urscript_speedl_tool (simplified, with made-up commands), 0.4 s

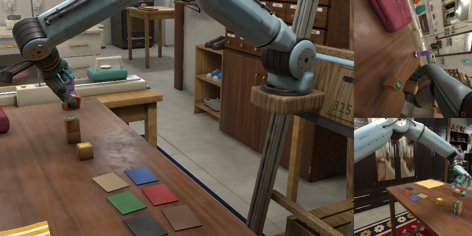R -286 326 1105, 48 84 24, -47 2 88, 30, tips 15 22 124, 23 66 126, 6 66 125, -10 42 56, -22 42 51. Camera 449, 0 32 95, 100 -1 0

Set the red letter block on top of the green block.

speedl(in_tool([0.017, 0.006, 0.015, 0.00, -0.41, 0.05]), a=5)
rq_move(215)
set_thumb([0.000, 0.000, 0.000])
set_index([0.000, 0.000, 0.000])
set_middle([0.000, 0.000, 0.000])
set_ring([0.000, 0.000, 0.000])
set_little([0.000, 0.000, 0.000])
